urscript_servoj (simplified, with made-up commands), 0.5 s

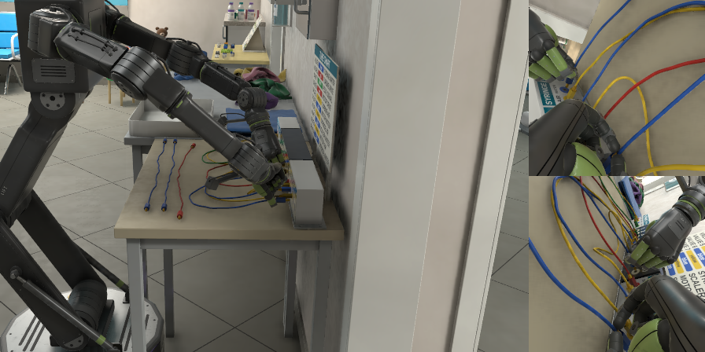R joints 81 44 -131 50 14 50 29, 587 -316 34, 48 18 -86, -1 98 20, 0, tips 17 36 107, 19 54 108, 7 44 67, -10 41 60, -21 40 54. L joints 70 -13 -91 33 83 -44 -59, 592 -137 36, 41 17 -90, 5 98 21, 0, tips 18 -37 106, 19 -55 108, 7 -44 67, -10 -41 60, -22 -40 54. Torso joints 465. Base. Camera 467 -1667 597, 6 94 -34, 100 -5 3
right: servoj([1.4070, 0.7656, -2.2890, 0.8813, 0.2418, 0.8755, 0.5001])
right: rq_move(255)
right: set_thumb([0.017, 0.036, 0.107])
right: set_index([0.019, 0.054, 0.108])
right: set_middle([0.007, 0.044, 0.067])
right: set_ring([-0.010, 0.041, 0.060])
right: set_little([-0.021, 0.040, 0.054])
left: servoj([1.2197, -0.2251, -1.5904, 0.5819, 1.4465, -0.7609, -1.0241])
left: rq_move(255)
left: set_thumb([0.018, -0.037, 0.106])
left: set_index([0.019, -0.055, 0.108])
left: set_middle([0.007, -0.044, 0.067])
left: set_ring([-0.010, -0.041, 0.060])
left: set_little([-0.022, -0.040, 0.054])
set_torso([0.465])
set_base([0.000, 0.000, 0.0000])

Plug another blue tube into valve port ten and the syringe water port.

right: servoj([1.3519, 0.7465, -2.1942, 0.8048, 0.1815, 0.9006, 0.5311])
right: set_thumb([0.018, 0.039, 0.105])
right: set_index([0.019, 0.051, 0.106])
left: servoj([1.2092, -0.2930, -1.5400, 0.4180, 1.4998, -0.7635, -1.1562])
left: set_thumb([0.018, -0.039, 0.105])
left: set_index([0.019, -0.053, 0.107])
set_torso([0.464])
set_base([0.000, 0.000, 0.0001])
